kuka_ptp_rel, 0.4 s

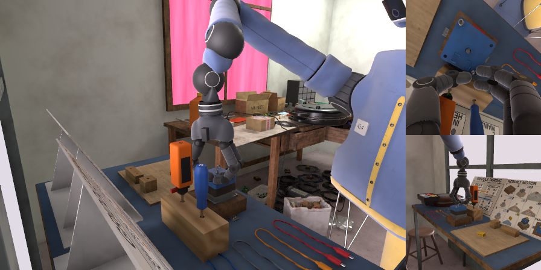R joints 125 16 -113 115 -62 29 37, 612 51 110, -7 3 -100, -88 47 7, 5, tips 0 -15 158, 15 14 160, -15 12 159. Torso joints 518. Base. Camera 686 665 401, -6 -96 -26, -100 7 0

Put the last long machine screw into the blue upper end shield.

GRIP(19.6)
SET_thumb({thumb_x 0.0, thumb_y -5.8, thumb_z 0.8})
SET_index({index_x 0.0, index_y 1.9, index_z 0.0})
SET_middle({middle_x 0.0, middle_y 4.3, middle_z 1.0})
